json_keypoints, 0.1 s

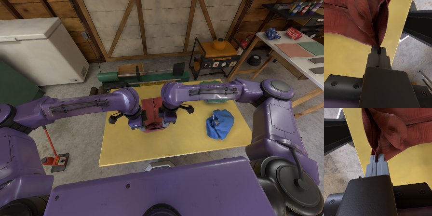R 337 -58 181, -12 14 -98, 99 -1 -12, 4. L 332 56 181, -12 -14 -98, -99 1 12, 5. Base. Head -8 58. Camera 118 -9 687, 53 -7 -85, -14 -99 0
{"right": {"points": [350.8, -74.1, 299.5, 324.9, -57.5, 182.9, 349.0, -57.8, 180.1]}, "left": {"points": [346.3, 72.9, 299.4, 320.0, 56.2, 182.8, 344.7, 56.1, 179.9]}, "base": [0.0, 0.0, 0.000], "head": [-0.138, 1.011]}

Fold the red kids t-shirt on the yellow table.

{"right": {"points": [382.5, -74.4, 316.2, 356.1, -57.6, 199.9, 375.9, -57.8, 197.1]}, "left": {"points": [377.5, 72.1, 316.6, 347.8, 55.6, 200.8, 374.1, 55.5, 197.1]}}
